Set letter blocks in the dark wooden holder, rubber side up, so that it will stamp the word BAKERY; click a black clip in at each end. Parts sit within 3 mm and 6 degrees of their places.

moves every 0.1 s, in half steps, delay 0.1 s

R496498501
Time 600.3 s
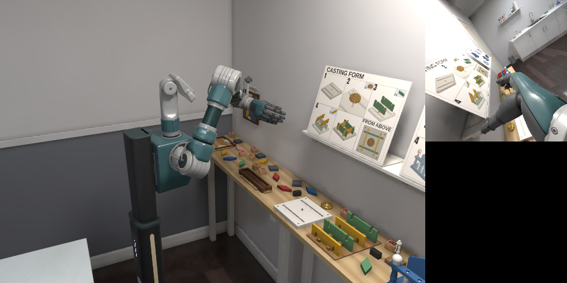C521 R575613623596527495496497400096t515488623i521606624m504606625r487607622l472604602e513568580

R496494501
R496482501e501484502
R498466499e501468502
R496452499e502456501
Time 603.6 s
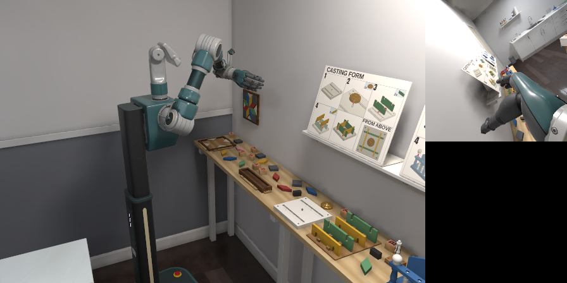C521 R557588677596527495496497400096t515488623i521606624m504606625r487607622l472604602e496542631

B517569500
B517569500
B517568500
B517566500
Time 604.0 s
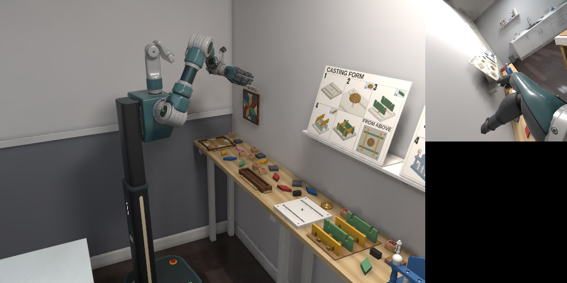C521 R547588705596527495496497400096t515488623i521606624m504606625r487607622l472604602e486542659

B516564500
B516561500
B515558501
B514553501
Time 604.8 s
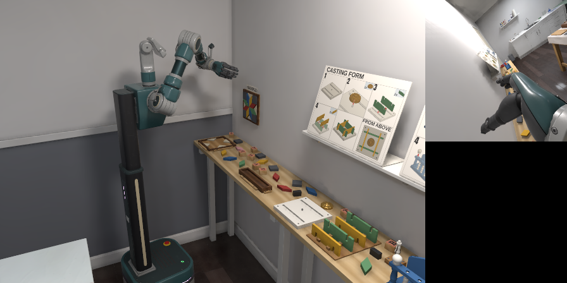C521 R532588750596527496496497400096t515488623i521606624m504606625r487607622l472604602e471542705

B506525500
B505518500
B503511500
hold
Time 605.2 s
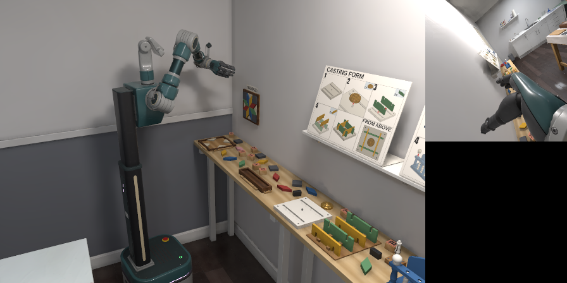C521 R528587760596527496496497400096t515488623i521606624m504606625r487607622l472604602e467542716

hold
hold
Rm500499500 B500501500
Ri498500500m500485500r500492501l500499501
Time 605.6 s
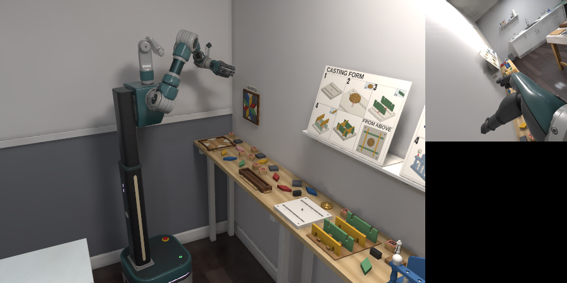C521 R529587760596527496496497400096t515488623i521606624m504606625r487607622l472604602e467542717

Ri496500500m500453485r500462496l502480507
Ri495500500m501444465r502437471l505448499
Rm502457453r502445450l507437472
Ri498500500m502481463r502472451l505457452
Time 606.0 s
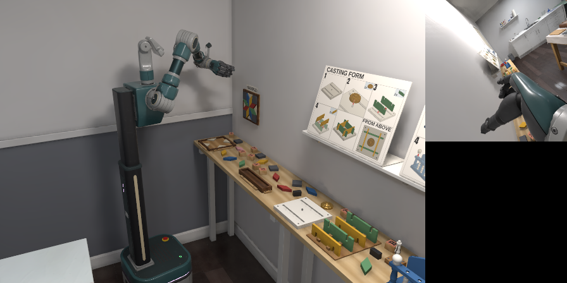C521 R528588760596527496496497400076t515488623i517605624m505554602r488554607l475568608e467542717

Rr501494471
Rl500500481
Rr500501497
R496506499r500501499l501500498e511504499
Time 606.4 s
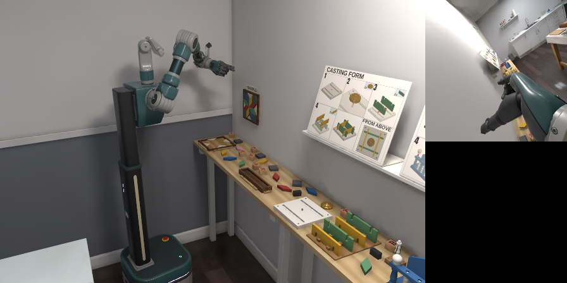C521 R528588760596527496496497400071t515488623i516605624m506543575r490540567l478539562e467542717

R495518495e528512495
R495542486e538518496
R494570478l500500499
R491594471
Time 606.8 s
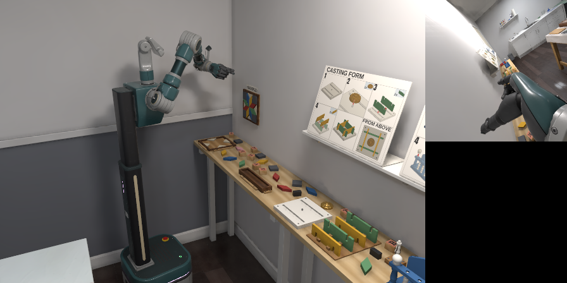C521 R528594758596528496496497400072t515488623i516605624m506543575r490540567l479539560e471544717

R488612466
R487624462
R488628460
R488628460
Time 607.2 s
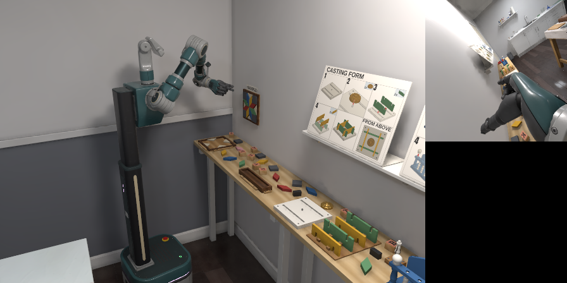C521 R526617750596527496496497400072t515488623i516605624m506543575r490541567l479539560e479550720

R488628460e554570539
R488628460e566586532
R490630460e567598530
R490628460e569610520
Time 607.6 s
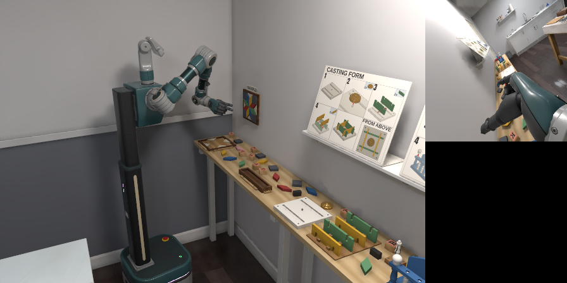C521 R525644742596527495496497400072t515488623i516605624m506543575r490540567l479539560e490565728

R488622460e571622504
R489606464e565618490
R493582473502500501500e548596484
R492554483e528564489
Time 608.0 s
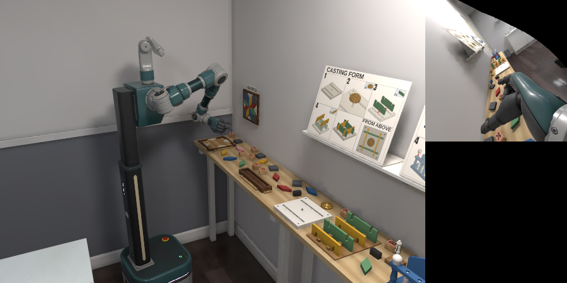C521 R523668734596527495496497400072t515488623i516605624m506543575r490541567l479539560e503589730

R494530490e515538491
R495512497
R496504499
hold
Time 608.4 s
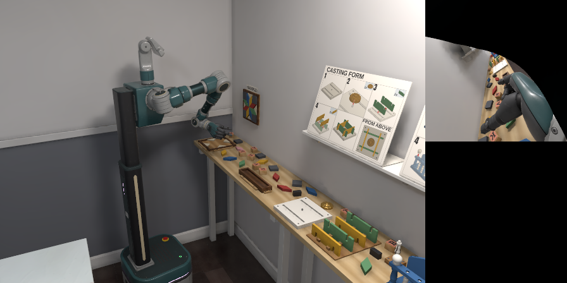C521 R522674732596527496496497400072t515488623i516605624m506543575r490540567l479539560e507598729

hold
R498500499
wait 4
R496498501
hold
R496498501
R496498501
hold
hold
R496500501
R492504500501502504500
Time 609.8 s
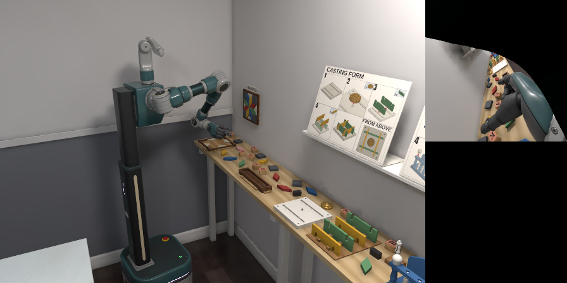C521 R522674732596528496496497400072t515488623i516605624m506543575r490540567l479539560e507598729

R488510499502504509500
R482516497503506513500
R474522497506508518500
R468526498506510522500
